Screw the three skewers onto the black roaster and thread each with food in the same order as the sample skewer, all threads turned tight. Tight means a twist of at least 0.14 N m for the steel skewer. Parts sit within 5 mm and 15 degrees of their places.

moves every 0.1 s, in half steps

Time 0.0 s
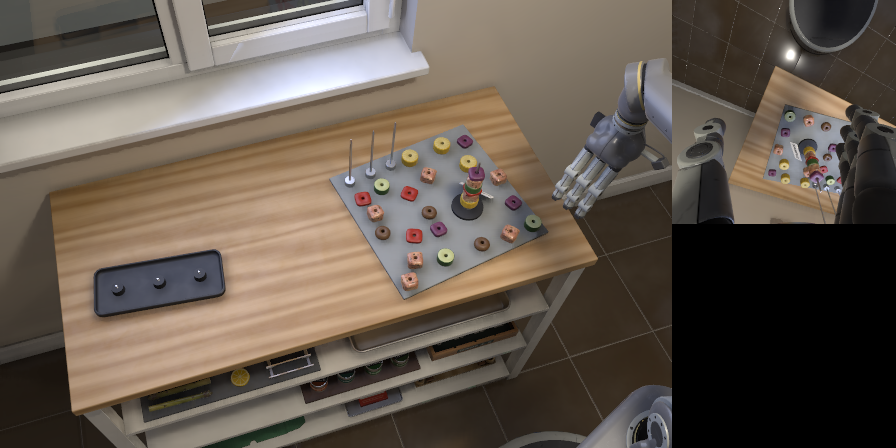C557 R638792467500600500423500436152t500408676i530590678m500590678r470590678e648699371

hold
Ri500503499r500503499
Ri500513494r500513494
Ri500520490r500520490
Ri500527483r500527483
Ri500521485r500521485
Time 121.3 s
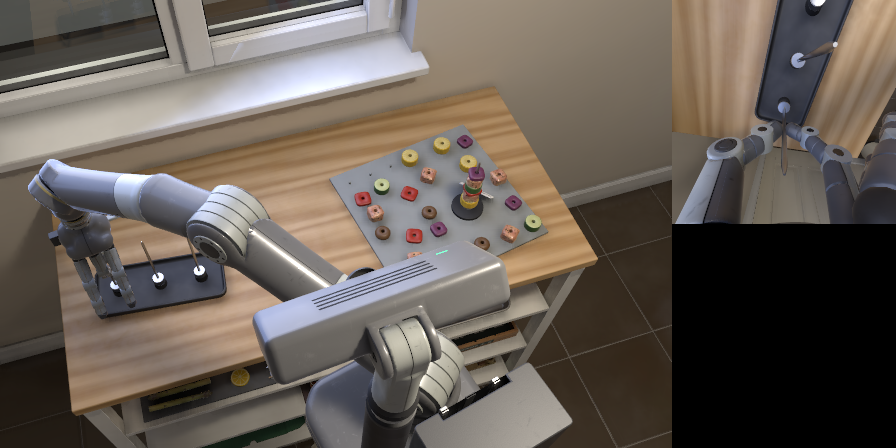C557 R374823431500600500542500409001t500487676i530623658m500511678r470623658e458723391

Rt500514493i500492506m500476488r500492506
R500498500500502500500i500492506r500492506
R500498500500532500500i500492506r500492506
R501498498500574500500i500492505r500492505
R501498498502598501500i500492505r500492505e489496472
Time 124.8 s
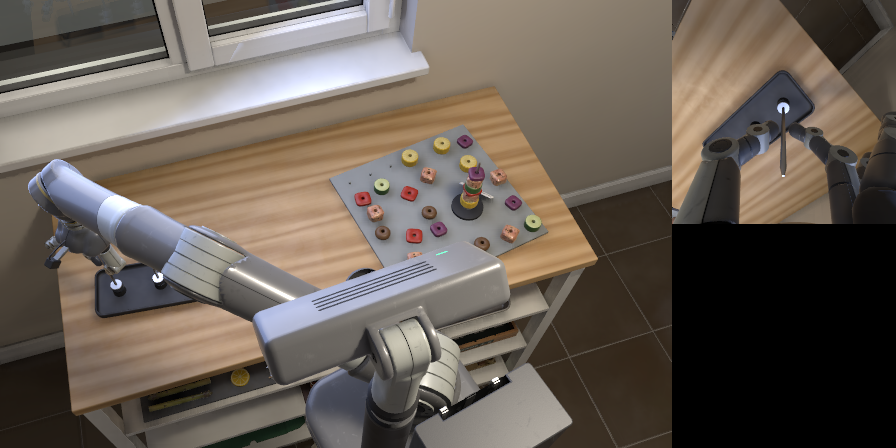C557 R373823431500600500410499544012t500481676i530624658m500517678r470620661e451725376

R502500501500398500500i500500499
R502500501501398498500r500504496
R501498498501398498500i500502498e508496517
R501498498500396500500
R500500500500396500500
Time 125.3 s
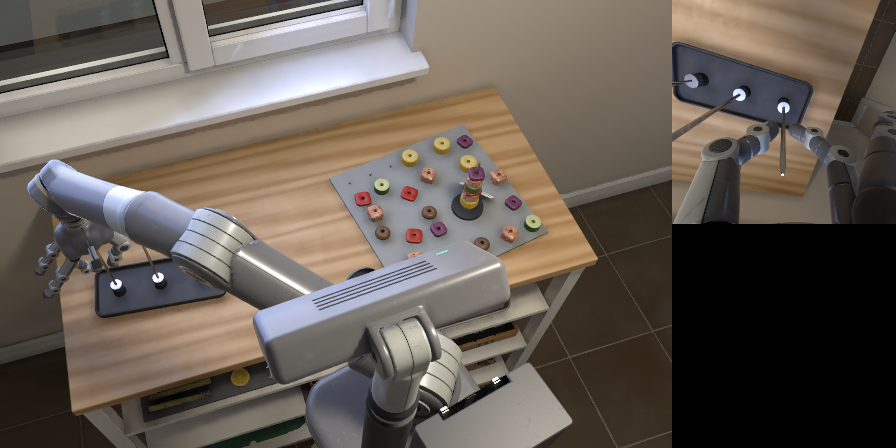C557 R373823431500600500415500448012t500481676i530622660m500517678r470625657e454723382

R499500502500398500500
R500500500500398500500
R502500501500398500500e508498517
R502500501500396500500t500505500i500502498m500496500
R500500500500396500500
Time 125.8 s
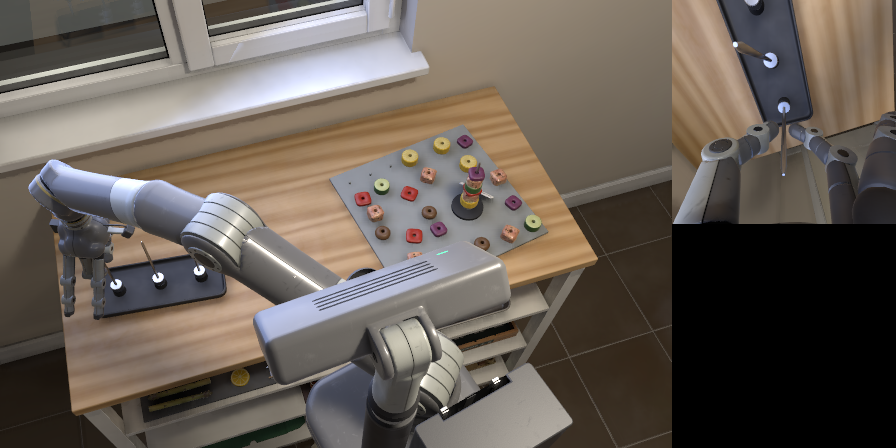C557 R374823431500600500499500400011t500482676i530623659m500516678r470625657e457722388

R500500500500408500500t500505500m500496500
R500500500500448500500t500505500i500502498m500496500
R501500498500484500500t500503500m500496500
R501500498t500503498m500496498r500499501
Rt500509496i500499500m500488494r500495505
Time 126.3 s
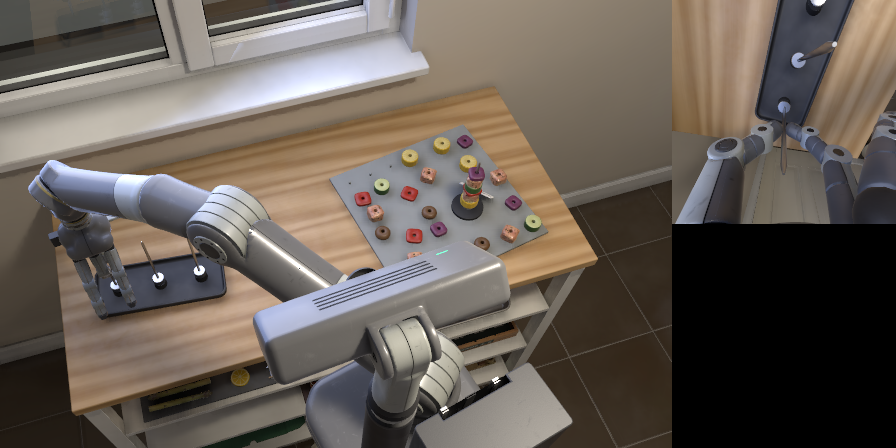C557 R374823431500600500543500410003t500486676i530622660m500512678r470625657e459722391

Rt500514493i500496503m500480490r500493506
Rt500515493i500493505m500479490r500493506
Rt500515493i500494504r500492506
Ri500497502r500492506
R500498500500528500500i500499500r500492506
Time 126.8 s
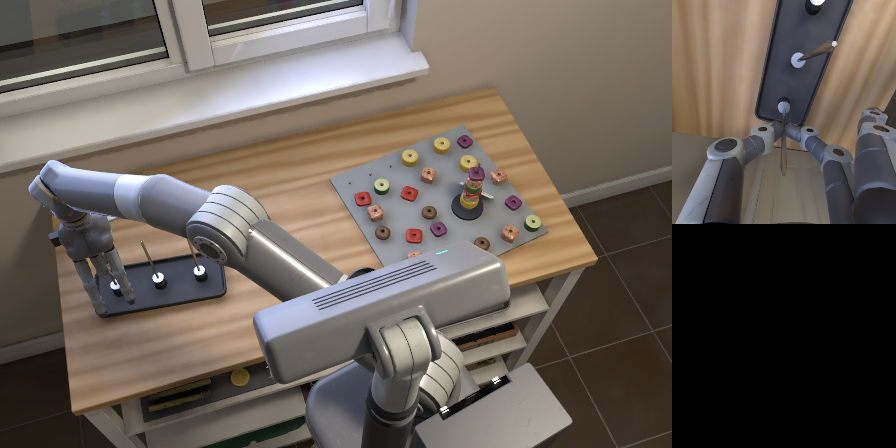C557 R374823431500600500542500409000t500487675i530607671m500511677r470614666e459722391

R500498500500572500500r500492505
R501498498500596500500r500492505
R501498498500602500500
R501498498500604500500i500505497r500494504e487502473
R501498498500604500500
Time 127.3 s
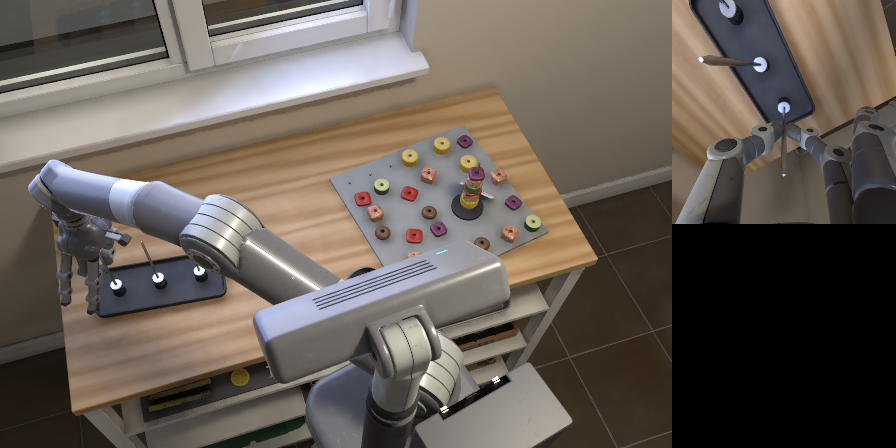C557 R374823431500600500458500409000t500487675i530603673m500510677r470604673e456723385

R501498498500602500500
R500498500500602500500r500500499
R500498500500602500500
R500498500500602500500r500500499
R501498498500602500500r500496502e487506473
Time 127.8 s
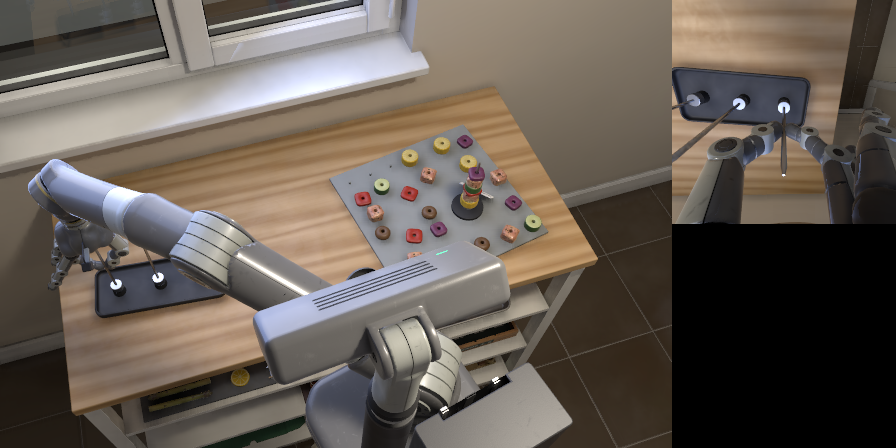C557 R374823431500600500403500477000t500487675i530608671m500510677r470601673e453724380

R500498500500604500500r500494503
R500498500500604500500
R500498500500604500500
R500498500500606500500
R500498500500606500500e489514474
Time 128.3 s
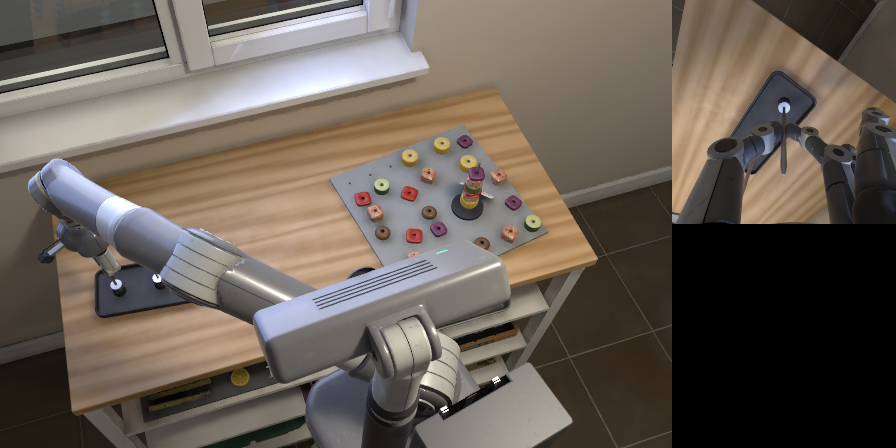C557 R374823431500600500429500570000t500487675i530608671m500510677r470595676e450727374

R500498500500608500500
R500498500500608500500
R500498500502608501500t500511495m500484493
R500498500500608500500t500504499m500495498
R500498500500600500500t500499500m500501500
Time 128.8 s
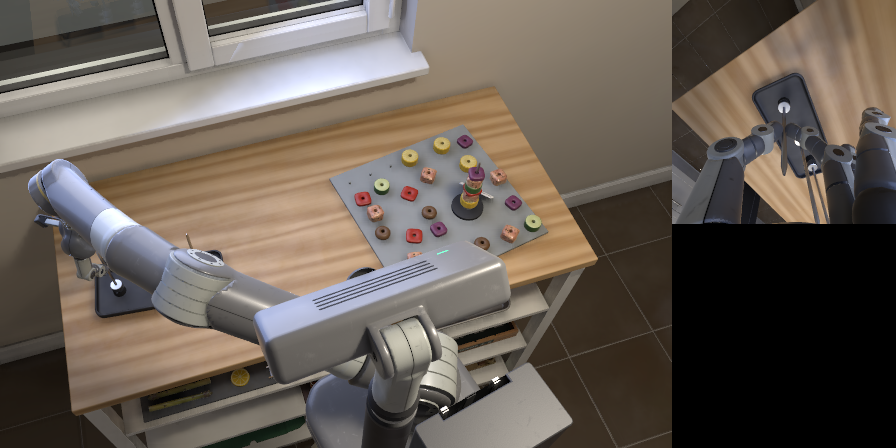C557 R374823431500600500536500593001t500487676i530608671m500511677r470595676e446731368

R502498501500564500500t500498500m500502500
R502498501500518500500t500497500m500502500
R502500501500462500500t500497499m500502499e501498502
R502500501500416500500
R501500502500398500500t500497500i500504497m500501500r500507497
